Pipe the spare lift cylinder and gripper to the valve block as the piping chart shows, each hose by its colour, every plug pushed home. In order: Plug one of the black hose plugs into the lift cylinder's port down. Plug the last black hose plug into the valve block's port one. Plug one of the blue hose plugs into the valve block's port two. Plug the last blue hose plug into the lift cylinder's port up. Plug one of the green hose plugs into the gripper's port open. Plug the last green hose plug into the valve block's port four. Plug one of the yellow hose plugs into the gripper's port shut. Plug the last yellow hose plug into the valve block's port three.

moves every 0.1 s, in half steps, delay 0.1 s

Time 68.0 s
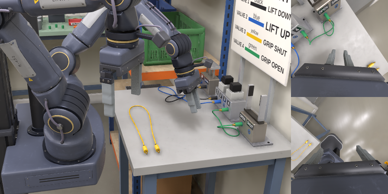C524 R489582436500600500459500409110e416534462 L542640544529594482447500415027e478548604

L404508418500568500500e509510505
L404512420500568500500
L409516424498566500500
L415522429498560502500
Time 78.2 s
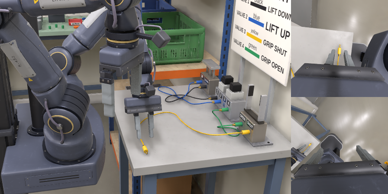C524 R488582436500600500459500409110e416534462 L500651515508594467403500477029e483550596

L498504502
hold
hold
hold
L500510500
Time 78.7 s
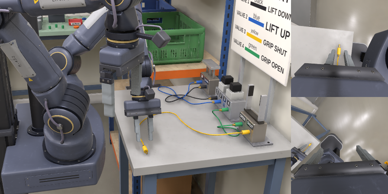C524 R488582436500600500459500409110e416534462 L500652515508594467403500477029e483550596

L500522500
L500532502
L501536504
L500528502
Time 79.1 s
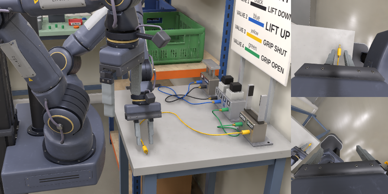C524 R488582435500600500459500409110e416534462 L501657515508594467403500477029e485552593

L498518500
hold
hold
hold
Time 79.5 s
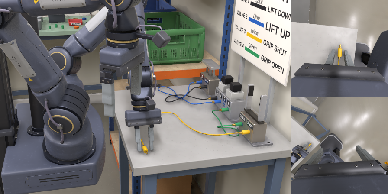C524 R489582435500600500459500409110e416534462 L501661515508594467403500477029e486553591

L498498502498502500471
hold
L498500502500500500500
hold
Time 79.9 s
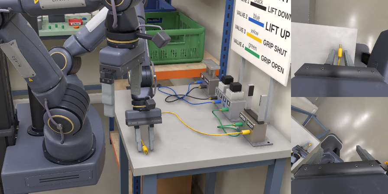C524 R489582436500600500459500409110e416534462 L501661515507594466403500478029e486553592

hold
hold
hold
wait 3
L498486500
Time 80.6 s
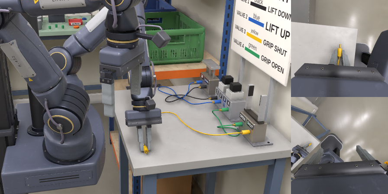C524 R488582436500600500459500409110e416534462 L501661515508594467403500477013e486553592

L498470500
L503448506500496498500
L510434513500492500500
L529438532500478500500
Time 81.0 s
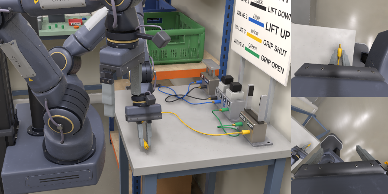C524 R489582435500600500459500409110e416534462 L501655515508594467403500476013e484551594

L552452551500464500500
L573468573500450500500
L587478587500440500500e468484533
L590484593500434500500e475488526
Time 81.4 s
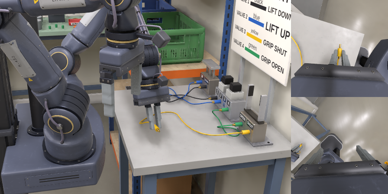C524 R488582436500600500459500409110e416534462 L511645525516594470411500454013e476546602

L592486596500432500500
L590490595500434498500
L590496595500436498500
L590502593500436500500
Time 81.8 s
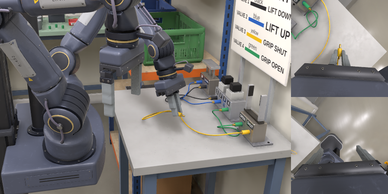C524 R488582436500600500459500409110e416534462 L531642545528594480443499418013e472544606

L590508595500436500500
L588512595502436500500
L583514591502436500500
L578516582502442500500
